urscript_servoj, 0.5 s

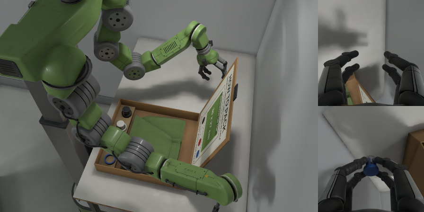R joints 13 9 47 48 159 128 -37, 587 -205 130, 11 40 -91, -96 26 0, 15, tips 19 -15 146, 18 16 146, -18 15 146, -18 -15 146. L joints 21 -21 46 103 146 126 -68, 484 307 190, 47 0 -88, 88 -11 47, 59, tips 19 38 147, 18 -37 146, -18 -37 147, -18 37 147. Torso joints 744. Base. Camera 445 -674 1220, -14 58 -80, 97 23 0
servoj([0.2213, 0.1541, 0.8236, 0.8439, 2.7823, 2.2260, -0.6485]) # right
rq_move(225) # right
set_thumb([0.019, -0.015, 0.146]) # right
set_index([0.018, 0.016, 0.146]) # right
set_middle([-0.018, 0.015, 0.146]) # right
set_ring([-0.018, -0.015, 0.146]) # right
servoj([0.3724, -0.3716, 0.7954, 1.8043, 2.5418, 2.2050, -1.1877]) # left
rq_move(136) # left
set_thumb([0.019, 0.038, 0.147]) # left
set_index([0.018, -0.037, 0.146]) # left
set_middle([-0.018, -0.037, 0.147]) # left
set_ring([-0.018, 0.037, 0.147]) # left
set_torso([0.744])
set_base([0.000, 0.000, 0.0000])

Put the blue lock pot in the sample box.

servoj([0.3051, 0.0780, 0.8761, 0.8947, 2.7237, 2.2668, -0.6488]) # right
rq_move(255) # right
set_thumb([0.019, -0.006, 0.142]) # right
set_index([0.019, -0.001, 0.139]) # right
set_middle([-0.017, 0.002, 0.141]) # right
set_ring([-0.017, -0.002, 0.141]) # right
rq_move(137) # left
set_middle([-0.018, -0.038, 0.147]) # left
set_base([0.000, 0.000, 0.0001])
